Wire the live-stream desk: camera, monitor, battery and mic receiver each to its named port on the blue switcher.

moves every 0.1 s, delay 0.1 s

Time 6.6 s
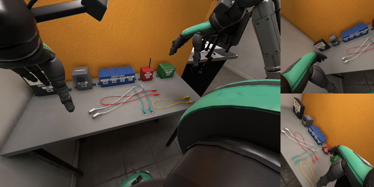C544 R546541350500600500439500579096t515488623i521606624m504606625r487607622l472604602e606551292 L455543296500600500562500421096t515512623i521394624m504394625r487393622l472396602e399500228 E461539

hold
R500496499e497502504 L500496499
R501489499e492503510 L501489499e500496501
R501480499e488499513 L501480499e501492501
R501474500501500500500e488492513 L501475499e502486500
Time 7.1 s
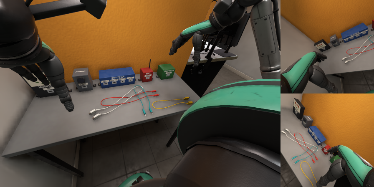C543 R545540351500600500438500579096t515488623i521606624m504606625r487607622l472604602e602555296 L454542296500600500562500421096t515512623i521394624m504394625r487393622l472396602e398502229 E461539

R500473500e488488512 L500474500e502483499
R500477500e489487510 L499477500e502483499
R499482500e489490507 L499483501e501484498
R499491501e488497505 L499492501e500491500
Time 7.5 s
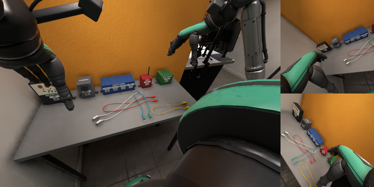C542 R543541354499600500438499579096t515488623i521606624m504606625r487607622l472604602e595560304 L452542299500600500562500421096t515512623i521394624m504394625r487393622l472396602e397505231 E461539

Re491503504
hold
hold
hold
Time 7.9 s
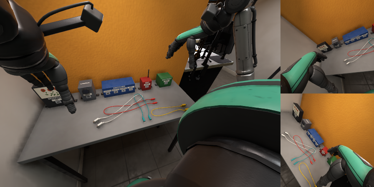C542 R542543355500600500438500579096t515488623i521606624m504606625r487607622l472604602e592563305 L451544300500600500562500421096t515512623i521394624m504394625r487393622l472396602e396507232 E461539

hold
Rm500498500
Ri498500500m500481499r500489501l500498501
Ri496500500m500456485r500458494l502476507
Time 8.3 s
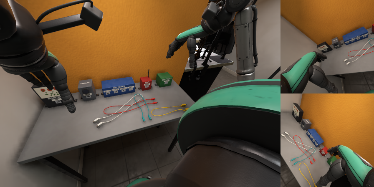C542 R542543355500600500438499579096t515488623i521606624m504600625r487604622l472604603e592563305 L451544300500600500562500421096t515512623i521394624m504394625r487393622l472396602e396506232 E461539

Ri495500500m502445462r502437467l506446496
Rm502460457r503450448l507439468
Ri498500500m502483470l505462455
Rm501496487l501489465
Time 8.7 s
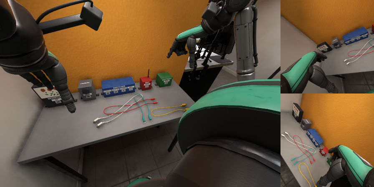C542 R542543355500600500438500579071t515488623i516604624m506544582r490540575l479538577e592563305 L451544300500600500562500421096t515512623i521394624m504394625r487393622l472396602e396506232 E461539

Rm500499494l500500486
Ri500499500m500500495r500501495l500502494
R488509499498500501500t500506501i500494501e503500496
R471524497495498504500t500511501i500489501e509499489
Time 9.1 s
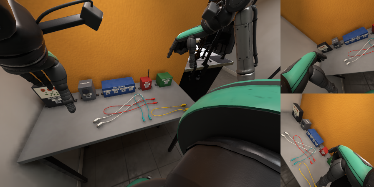C542 R540544355499600499438500579069t515489623i516603624m506544575r490540567l478539560e593563305 L451544300500600500562500421096t515512623i521394624m504394625r487393622l472396602e396506232 E461539

R459534496494497506500t500512501i500486501e510500487
R456537496494498507500t500513500i500486500e504504491
R456536496494498507500t500512500i500487500e499506496
R456537496494498507500t500513500i500487500e497507499
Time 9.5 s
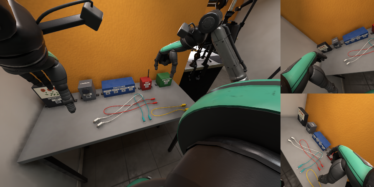C542 R522559353491599490435502576044t515506624i516585625m506544574r490540566l478539560e595564301 L451544300500600500562500421096t515512623i521394624m504394625r487393622l472396602e396506232 E461539

R456537496494498507500t500513500i500488500e495508501
R456537496494498507500t500511500i500489500
R456536496495498507500t500509500i500495500
R456537496495498506500t500499500i499500500
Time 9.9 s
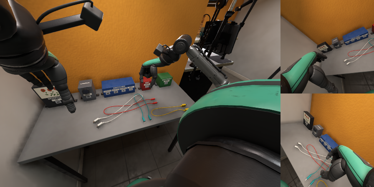C542 R506572351484597482433503574024t515518624i516572625m506544574r490540566l478539560e594565302 L451544300500600500562500421096t515512623i521394624m504394625r487393622l472396602e396506232 E461539

R456537496495498506500t501513497i501484496m500500499r500500498l500500498
R456537497495498506500t500501500i500498500m500500501r500500499l500499500
R456537498496499507500t500508499i501493499m501500500l501500500
R456536498496499507500t502523493i503481493m500500498r500500498l501500498e474522511
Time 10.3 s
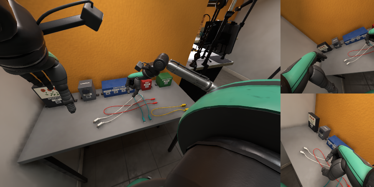C542 R485590350476593473430503571015t515525624i516566624m506543574r490540565l479539559e589563310 L451544300500600500562500421096t515512623i521394624m504394625r487393622l472396602e396506232 E461539

R456536497495499506500t499499501i499504501m499500500r500500501l501500500
R455536496495498506500t499492502m499500501l500500501
R454537496496498506500
R454537496497499505500
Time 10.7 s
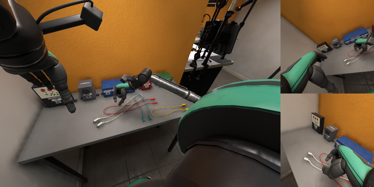C542 R466605348470589465428502569015t515526624i515568625m506544574r490540566l479539560e574577312 L451544300500600500562500421096t515512623i521394624m504394625r487393622l472396602e396506232 E461539

R455536496497499505500
R455536496497498505500
R466527497498499504500
R483513498
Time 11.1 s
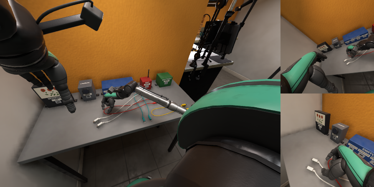C542 R448619346465585460426501567018t515524624i515569625m506544574r490540566l479539560e559586310 L451544300500600500562500421096t515512623i521394624m504394625r487393622l472396602e396506232 E461539

hold
hold
R501499500500500500500
hold
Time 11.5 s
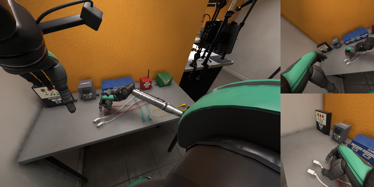C542 R447620346465585460426501568018t515524624i515569625m506544574r490540566l479539560e558587310 L451544300500600500562500421096t515512623i521394624m504394625r487393622l472396602e396506232 E461539

R500501498
R502503486500502500500
R503506473500503500500
R504507467500503500500
R503508469500503501500
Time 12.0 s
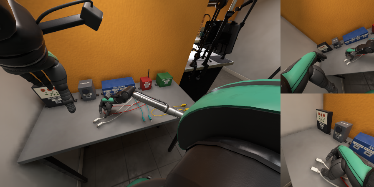C542 R448622339464585462428501570018t515524624i515569625m506544574r490540566l479539560e562589306 L451544300500600500562500421096t515512623i521394624m504394625r487393622l472396602e396506232 E461539

R500511480
R499513491
R501509495
R505504493
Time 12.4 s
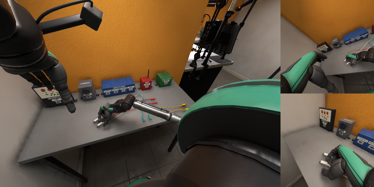C542 R448626332462585463430500571018t515524624i515569625m506544574r490540566l479539560e563591303 L451544300500600500562500421096t515512623i521394624m504394625r487393622l472396602e396506232 E461539

R508499491
R509499490
R509501491
R508504493
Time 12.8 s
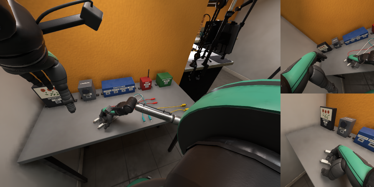C542 R452627328462585462430500571018t515524624i515569625m506544574r490540566l479539560e568590300 L451544300500600500562500421096t515512623i521394624m504394625r487393622l472396602e396506232 E461539

R504503496
hold
hold
hold
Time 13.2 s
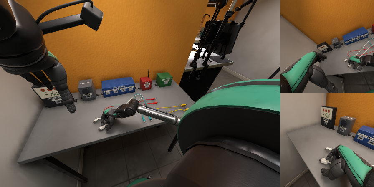C542 R453628327462585463430500571018t515524624i515569625m506544574r490540566l479539560e569590299 L451544300500600500562500421096t515512623i521394624m504394625r487393622l472396602e396506232 E461539

hold
R501498500
R502494501 L500500500
R503491504
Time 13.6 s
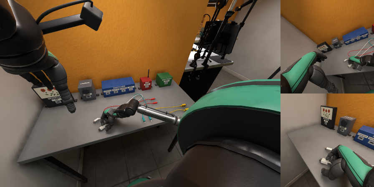C542 R453627327462585462430500571018t515524624i515569625m506544574r490540566l479539560e570590300 L451544300500600500562500421096t515512623i521394624m504394625r487393622l472396602e396506232 E461539

R503492512
R503494519
R503496523
R503498521
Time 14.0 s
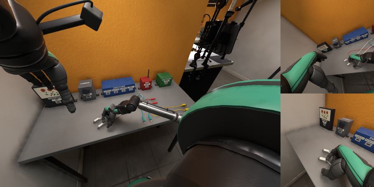C542 R455625332462585462430500571018t515524624i515569625m506544574r490540566l479539560e569588303 L451544300500600500562500421096t515512623i521394624m504394625r487393622l472396602e396506232 E461539

R502498513
R501499504
hold
hold
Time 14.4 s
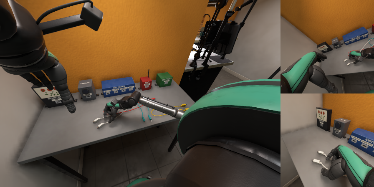C542 R455624337462584462430500571018t515524624i515569625m506544574r490540566l479539560e569587304 L451544300500600500562500421096t515512623i521394624m504394625r487393622l472396602e396506232 E461539

hold
R498499501
R489497506
R480495512500501500500
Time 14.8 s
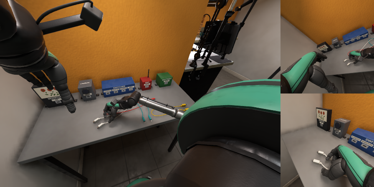C542 R454624338462584462430500571018t515524624i515569625m506544574r490540566l479539560e567587305 L451544300500600500562500421096t515512623i521394624m504394625r487393622l472396602e396506232 E461539

R475494513
R475496509
R479502500
R485508492
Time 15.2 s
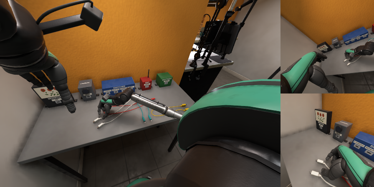C542 R444623341462584462430501572018t515524624i515569625m506544574r490540566l479539560e557589307 L451544300500600500562500421096t515512623i521394624m504394625r487393622l472396602e396506232 E461539

R491512490
R496512493
R502508494
R506501493
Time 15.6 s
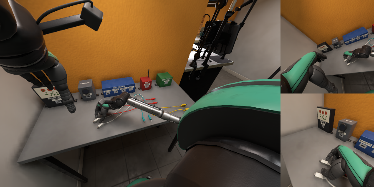C542 R442627338462584462430500572018t515524624i515569625m506544574r490540566l479539560e555591305 L451544300500600500562500421096t515512623i521394624m504394625r487393622l472396602e396506232 E461539

R509498492
R509498491
R508501491
R507504492
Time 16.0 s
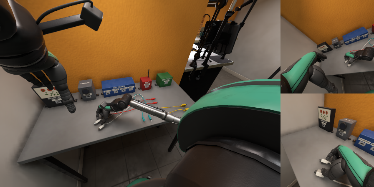C542 R445627334462585463431500572018t515524624i515569625m506544574r490540566l479539560e560591304 L451544300500600500562500421096t515512623i521394624m504394625r487393622l472396602e396506232 E461539

R504503496
hold
hold
hold
